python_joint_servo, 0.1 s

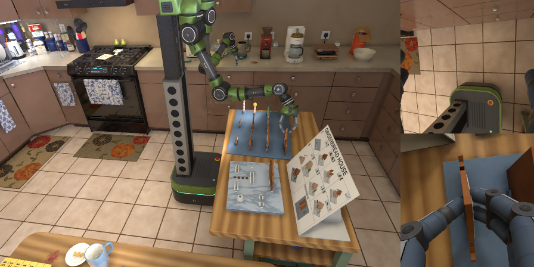R joints 14 20 86 -21 -64 162, 620 -465 121, -10 -53 -84, -99 11 5, 2, tips 0 -10 145, 12 10 146, -12 10 146. L joints 60 -7 132 14 -103 109, 230 545 158, -28 35 -89, 93 -13 -35, 126, tips 0 75 145, 12 -74 147, -12 -74 147. Torso joints 752. Base. Camera 388 -1669 942, -17 80 -57, 98 17 -6
right.servo_j([0.239, 0.353, 1.500, -0.369, -1.113, 2.822])
right.gripper.move(0.002)
right.move_thumb(0.000, -0.010, 0.145)
right.move_index(0.012, 0.010, 0.146)
right.move_middle(-0.012, 0.010, 0.146)
left.servo_j([1.053, -0.122, 2.303, 0.249, -1.805, 1.898])
left.gripper.move(0.126)
left.move_thumb(0.000, 0.075, 0.145)
left.move_index(0.012, -0.074, 0.147)
left.move_middle(-0.012, -0.074, 0.147)
torso.move(0.752)
base.move(0.000, 0.000, 0.000)

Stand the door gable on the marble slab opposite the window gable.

right.servo_j([0.240, 0.357, 1.525, -0.364, -1.140, 2.810])
right.gripper.move(0.000)
right.move_thumb(0.000, 0.000, 0.140)
right.move_index(0.012, 0.002, 0.143)
right.move_middle(-0.012, 0.002, 0.143)
